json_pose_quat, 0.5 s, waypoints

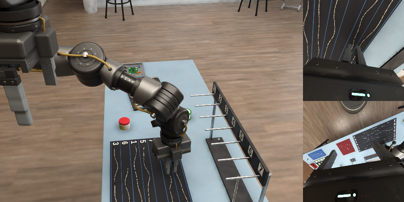R 447 -95 1338, 0 0 -100, 0 100 0, 110. L 681 174 896, 0 0 -100, 93 38 0, 13. Camera 658 -504 1602, -4 83 -55, 100 5 -1
{"right": {"position": [0.447, -0.095, 1.338], "rotation": [0.000, 0.000, 1.000, 0.000], "gripper": 0.110}, "left": {"position": [0.681, 0.174, 0.896], "rotation": [0.001, 0.557, 0.831, -0.001], "gripper": 0.013}}

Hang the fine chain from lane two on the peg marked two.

{"left": {"position": [0.679, 0.174, 0.877], "rotation": [0.001, 0.557, 0.830, -0.001]}}
